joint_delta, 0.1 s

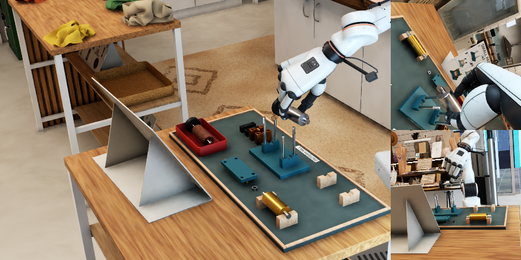R joints -35 -9 99 -59 74 -3, 542 167 199, 14 -46 -88, 96 30 -1, 16, tips 23 40 176, 24 90 178, 9 64 89, -15 61 79, -31 59 72. Torso joints 334. Camera 970 1722 994, -9 -88 -46, -99 14 -8

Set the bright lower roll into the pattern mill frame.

R570494512543438463485t502534489i503468487m500500500r500500500l501499501
